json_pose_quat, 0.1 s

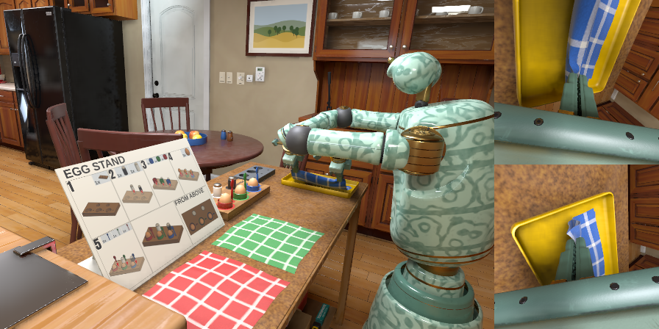R 578 -146 845, 1 -56 -83, -1 -83 56, 2. L 384 -146 843, 1 -55 -84, -1 -84 55, 2. Base. Camera 111 1163 1252, 46 -84 -28, -87 -49 4
{"right": {"position": [0.578, -0.146, 0.845], "rotation": [0.293, 0.956, -0.002, 0.003], "gripper": 0.002}, "left": {"position": [0.384, -0.146, 0.843], "rotation": [0.287, 0.958, -0.005, 0.005], "gripper": 0.002}, "base": [0.000, 0.000, 0.000]}

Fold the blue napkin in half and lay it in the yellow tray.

{"right": {"position": [0.578, -0.135, 0.830], "rotation": [0.298, 0.954, -0.003, 0.005], "gripper": 0.000}, "left": {"position": [0.384, -0.135, 0.827], "rotation": [0.294, 0.956, -0.004, 0.004], "gripper": 0.000}}
